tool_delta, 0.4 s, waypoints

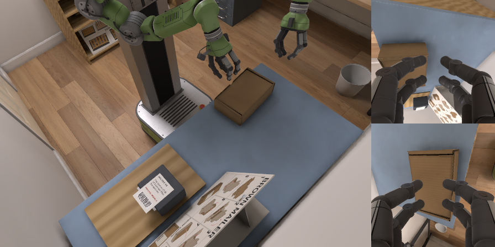R 86 774 682, 30 90 -30, -64 43 64, 30, tips 18 -23 146, 18 23 146, -18 22 146, -18 -23 146. L 320 774 761, -13 87 -47, 76 -21 -61, 21, tips 18 18 146, 18 -18 146, -18 -18 147, -18 18 147. Base. Camera 939, -8 85 52, 100 9 0

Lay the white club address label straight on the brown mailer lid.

R498500499500500500501t500500500i500500500m500500500r500500500 L502500499t500500500i500500500m500500500r500500500 B509473502
